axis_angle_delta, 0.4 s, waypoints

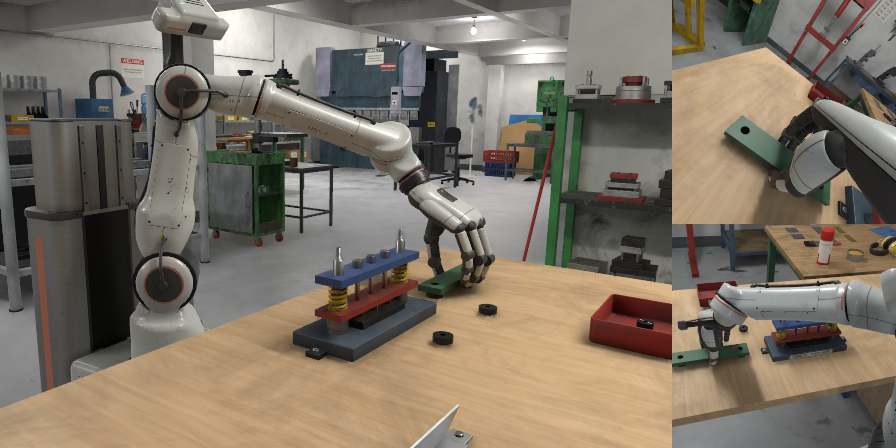R 541 322 884, 2 6 -100, 100 -1 2, 45, tips 21 32 177, 30 99 179, 6 98 178, -18 98 173, -39 104 155. Base. Camera 905 -801 1202, -49 85 -19, 86 50 1

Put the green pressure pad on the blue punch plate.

position: 0.0 0.0 0.0; gripper: 2.7; thumb: 0.3 3.7 -1.2; index: -0.1 -2.1 -0.6; middle: 0.0 -1.0 -0.3; ring: 0.0 -0.7 0.0; little: 0.0 -0.9 0.0
base: 0.0 0.0 0.0
